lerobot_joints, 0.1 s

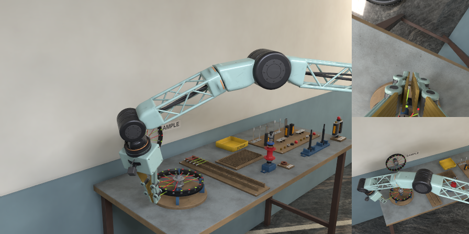R joints -15 77 39 -17 77 -47, 1033 158 83, -14 -34 -93, 92 -39 0, 6. Torso joints 260. Base. Camera 802 1319 733, 12 -95 -28, -99 -12 0
{"j1.pos": -14.5, "j2.pos": 77.2, "j3.pos": 39.4, "j4.pos": -17.4, "j5.pos": 77.2, "j6.pos": -46.8, "grip.pos": 3, "t1.pos": 259.7, "forward.pos": 0.0, "left.pos": 0.0, "turn_left.pos": 0.0}

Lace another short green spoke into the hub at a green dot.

{"j1.pos": -13.5, "j2.pos": 75.5, "j3.pos": 43.9, "j4.pos": -17.7, "j5.pos": 74.3, "j6.pos": -46.8, "grip.pos": 0, "t1.pos": 259.6, "forward.pos": 0.1, "left.pos": 0.0, "turn_left.pos": 0.0}
